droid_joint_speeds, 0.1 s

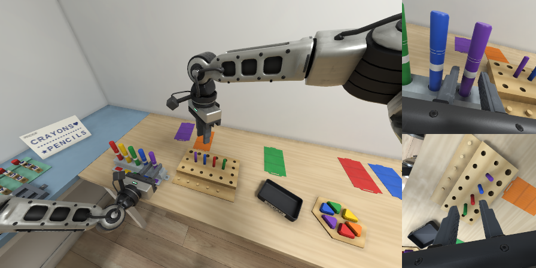R joints 109 5 -108 78 -68 79 -56, 460 27 222, 0 0 -100, 84 55 0, 32. L joints 50 62 -110 116 -61 -62 -53, 437 217 72, 96 -23 -14, -23 -97 0, 31. Torso joints 433. Base. Head 5 40. Camera 125 7 515, 76 6 -65, 8 -100 0

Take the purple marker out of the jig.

[0.00, 0.00, 0.00, 0.00, 0.00, 0.00, 0.00, 0.71, 0.03, -0.07, 0.05, -0.08, 0.08, 0.05, -0.02, 0.72, 0.000, 0.000, 0.000, 0.00, 0.00, 0.00]
